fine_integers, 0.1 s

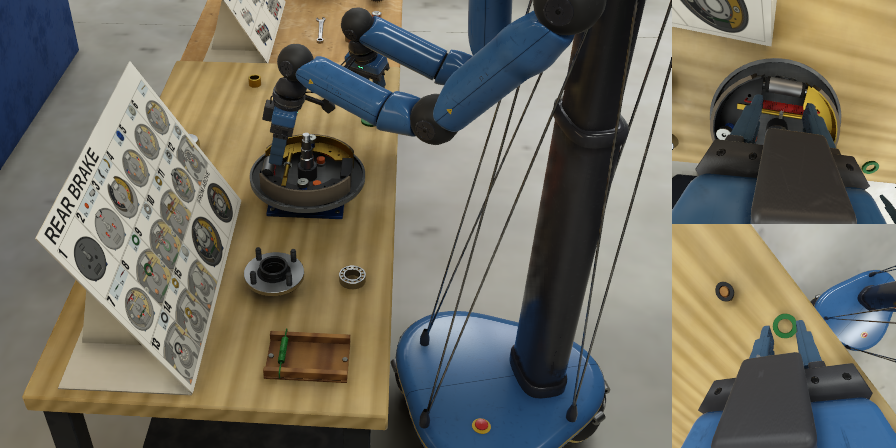R 257 -407 952, -24 -24 -94, -71 71 0, 34. L 531 -145 981, 21 -5 -98, -26 -97 0, 59. Base. Camera 677 1421 2038, -13 -77 -63, -98 18 -1
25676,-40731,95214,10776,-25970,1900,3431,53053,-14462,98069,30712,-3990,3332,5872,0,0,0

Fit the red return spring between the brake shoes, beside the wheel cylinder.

25673,-40736,95209,10776,-25970,1899,3431,52968,-14477,97437,30716,-3984,3352,4874,-6,-10,-1
